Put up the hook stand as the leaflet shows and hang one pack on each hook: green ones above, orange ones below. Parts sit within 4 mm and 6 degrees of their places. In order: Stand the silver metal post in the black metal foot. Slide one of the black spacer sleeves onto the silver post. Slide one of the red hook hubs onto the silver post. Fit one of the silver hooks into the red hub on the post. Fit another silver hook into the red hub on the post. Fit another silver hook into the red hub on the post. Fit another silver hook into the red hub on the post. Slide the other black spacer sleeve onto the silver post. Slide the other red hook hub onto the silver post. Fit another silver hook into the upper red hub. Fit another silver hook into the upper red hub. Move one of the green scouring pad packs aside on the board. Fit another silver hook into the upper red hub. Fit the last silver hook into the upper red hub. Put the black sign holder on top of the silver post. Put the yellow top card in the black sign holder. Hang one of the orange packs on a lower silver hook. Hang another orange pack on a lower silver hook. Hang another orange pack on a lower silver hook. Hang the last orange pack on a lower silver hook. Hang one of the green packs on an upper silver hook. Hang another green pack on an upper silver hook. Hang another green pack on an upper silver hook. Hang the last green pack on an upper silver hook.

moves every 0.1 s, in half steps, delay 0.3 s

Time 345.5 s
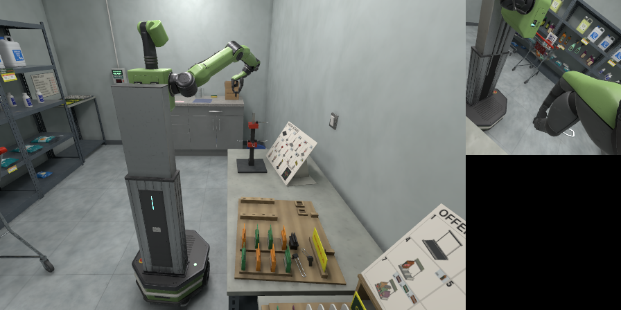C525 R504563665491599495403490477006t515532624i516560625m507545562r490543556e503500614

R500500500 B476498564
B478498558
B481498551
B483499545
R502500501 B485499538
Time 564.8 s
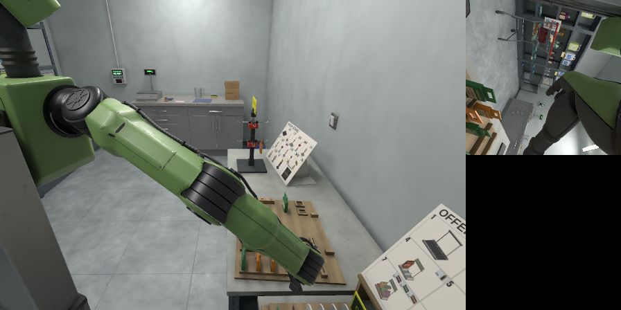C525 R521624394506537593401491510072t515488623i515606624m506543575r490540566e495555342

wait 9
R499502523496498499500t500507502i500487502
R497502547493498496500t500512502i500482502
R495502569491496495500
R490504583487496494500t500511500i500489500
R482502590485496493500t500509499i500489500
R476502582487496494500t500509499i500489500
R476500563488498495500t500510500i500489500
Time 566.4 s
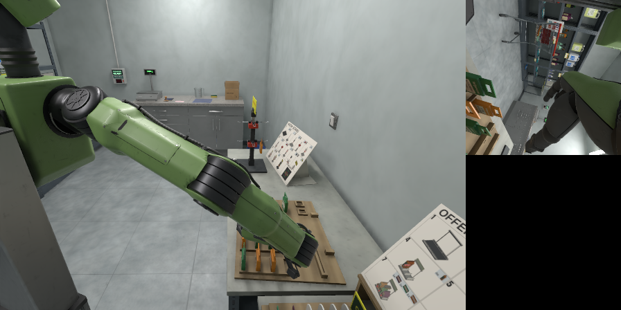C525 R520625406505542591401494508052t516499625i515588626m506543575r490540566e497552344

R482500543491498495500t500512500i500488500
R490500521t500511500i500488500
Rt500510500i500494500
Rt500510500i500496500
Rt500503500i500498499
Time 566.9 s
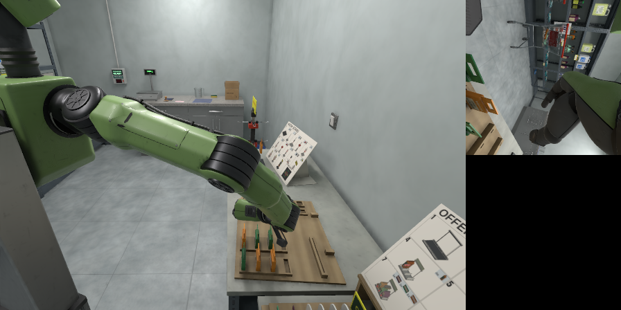C525 R515626423504551586400500505025t516516624i515569626m506543575r490540566e502545352

Rt500502499i501493498m500500499r500500499
Rt500502500i500499500m499500500r500499500
R499498502t500503500i500499500r500499500
Rt500508499i500495499m500500498r500500499
Rt499502500i499502500m501500500r500501500
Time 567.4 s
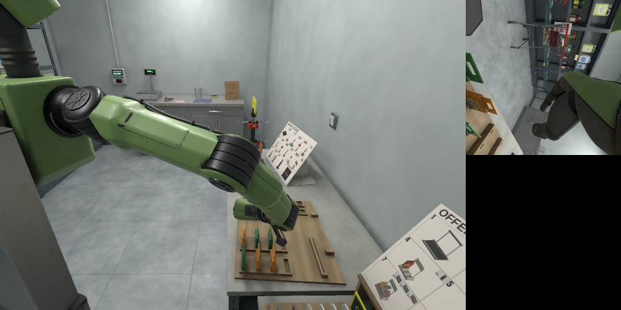C525 R515626423504551586400499505014t516524624i516562625m506543574r490540566e502545352

Rt500503500i500499500
Rt499499501i499505501m500500501r500500501
hold
R500504500
R500516500i500501500e500518500
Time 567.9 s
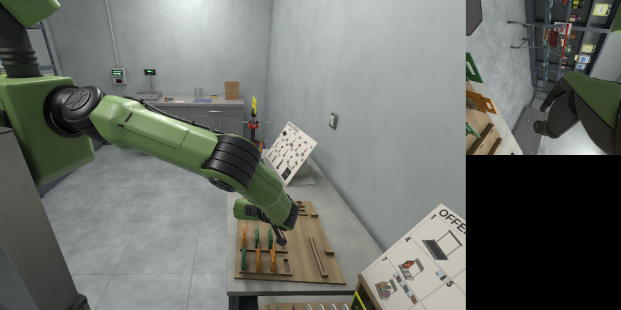C525 R515625423504551586400499505010t515529624i515563625m507543574r490540566e502545352

R500534500e500532500
R500548500e498544499
R502554501e498548499
R502552501e498546499
R500544503e500544500
R499532502e500538503
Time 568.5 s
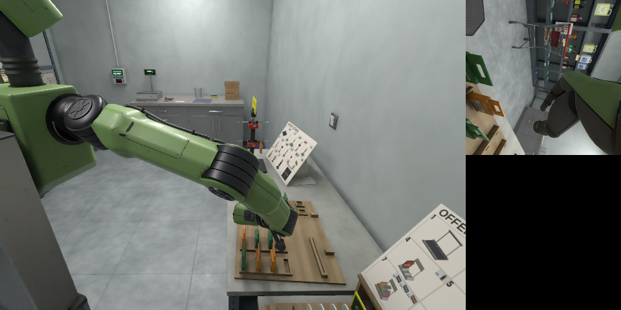C525 R515632423505551586400500506012t515528625i515565625m506543574r490540566e502551351

hold
hold
hold
hold
R500500500
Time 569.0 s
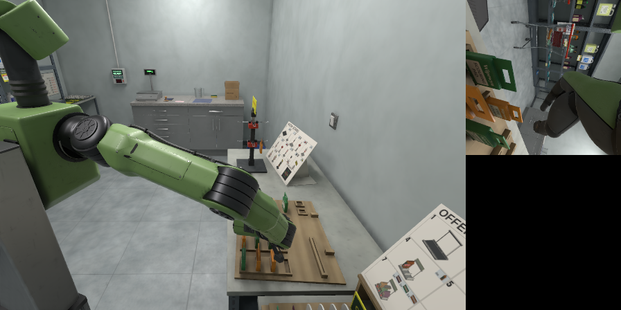C525 R515642423504551586400499505012t515528625i515565625m506543574r490540566e502561352

hold
R500500503
R499498504
R499498504
hold
hold
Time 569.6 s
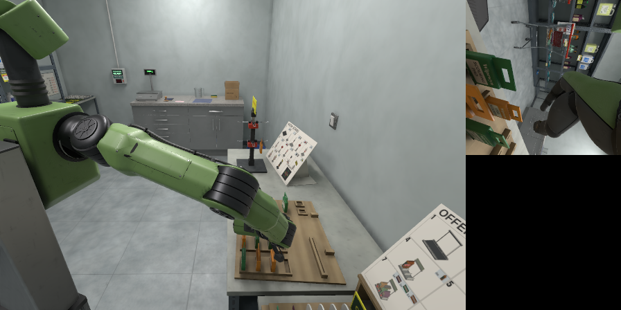C525 R515641424505551586400500506012t515528625i515565625m506543574r490540566e502561352

hold
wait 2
R500512500e500512500
R500528500e500530500
R500544500e500542500
R502550501e498546499
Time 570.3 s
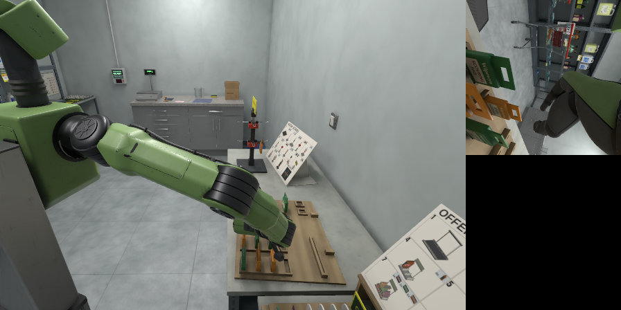C525 R515641424505551586400500506012t515528625i515565625m506543574r490540566e502561352

R499550502e498546499
R499542502e500544500
R500528500e502532501
hold
hold
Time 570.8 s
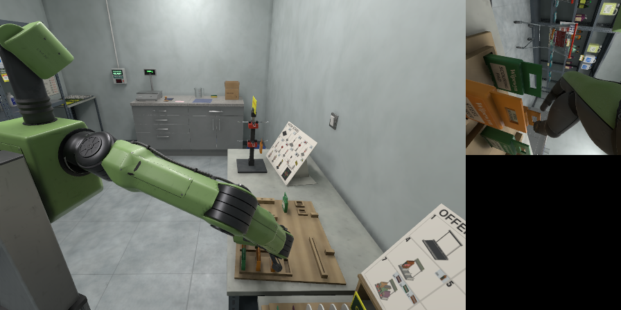C525 R515653424505551586400500506012t515528625i515565625m506543574r490540566e502571352

hold
hold
hold
Rt500507499i500496500
hold
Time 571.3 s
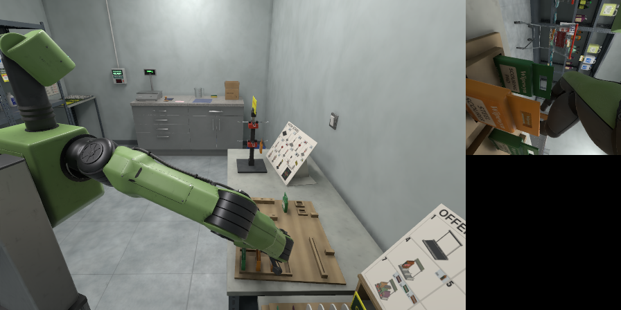C525 R515656424504551586400499505012t515528625i515565625m506543574r490540566e502575352

Rt500506500i500496500
Rt500504500i500495500
Rt500503500
Rt500504500i500495500
Rt500504500i500495500
Rt500504500i500495500
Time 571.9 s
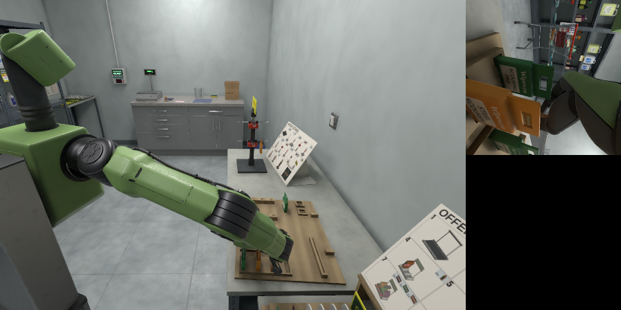C525 R515656424504551586400499505002t515535624i515561625m506543574r490540566e502575352

Rt500504500i501495500
Rt500502500
Rt501504498i501494498m500500499r500500499
Rt501507497i501493497m500500497r500500497
hold
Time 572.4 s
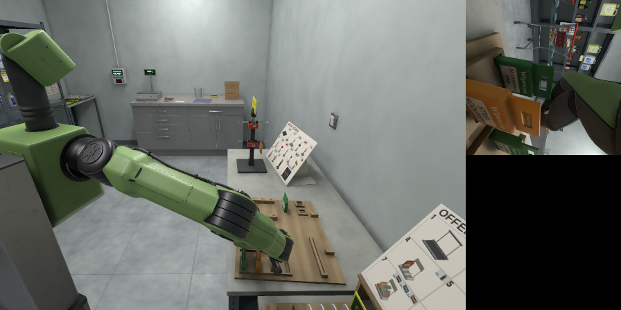C525 R515656424504551586400499505000t515539625i516555626m506543574r490540566e502575352

Rt501510498i501492498m500500497r500500497
Rt501509498m500500497r500500497
Rm500500497
Ri502491497m500500497r500500497
R500498500
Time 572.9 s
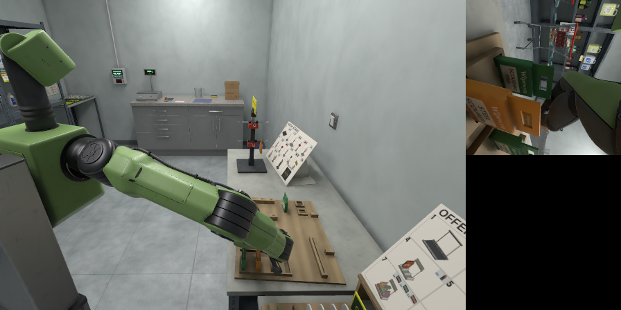C525 R515656424504551586400499505000t515540624i516553626m506543571r490540563e502575352

R500488500m500500497r500501498e500488500
R499470502e500470500
R499456502e500458500
R497450500m500501499r500501499e500454500
R498456499e500456500
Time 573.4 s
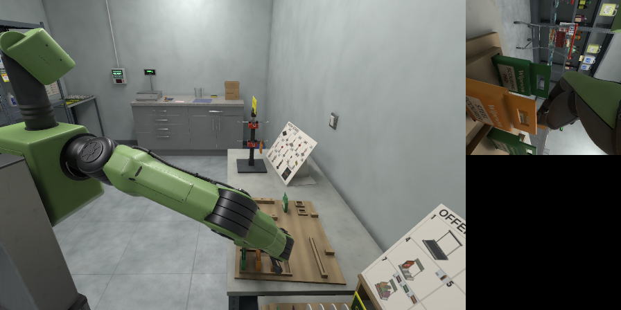C525 R515654424504551586400499505000t515540625i517553626m506544566r490541559e502574352

R498468499e500468500
hold
hold
hold
R502498501
